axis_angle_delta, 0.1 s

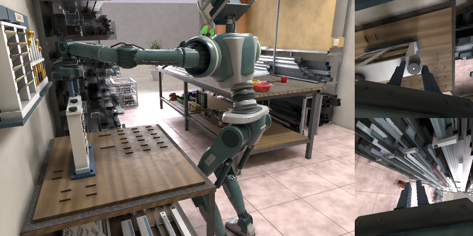R 557 -71 354, 80 17 -57, 56 11 82, 13. L 502 591 298, 1 0 -100, 56 -83 0, 39. Base. Camera -642 1178 532, 63 -72 -30, -76 -65 -3

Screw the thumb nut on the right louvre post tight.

right position: 0.0 0.0 0.0
left position: 0.0 0.0 0.0; rotation: 0.00 0.00 1.00 24.1
base: 0.0 0.0 0.0
